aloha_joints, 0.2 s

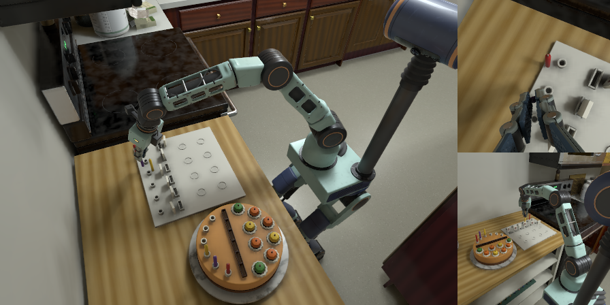R joints 14 35 8 68 -22 61 -130, 675 -172 969, 24 -28 -93, -76 -65 0, 9. Torso joints 229. Base. Camera 672 581 1759, -27 -61 -75, -92 39 1
[0.241, 0.619, 0.138, 1.192, -0.376, 1.070, -2.275, 0.06, 0.229, 0.000, 0.000, 0.000]

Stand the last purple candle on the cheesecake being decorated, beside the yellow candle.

[0.245, 0.586, 0.159, 1.141, -0.358, 1.144, -2.319, 0.04, 0.229, 0.000, 0.000, 0.000]
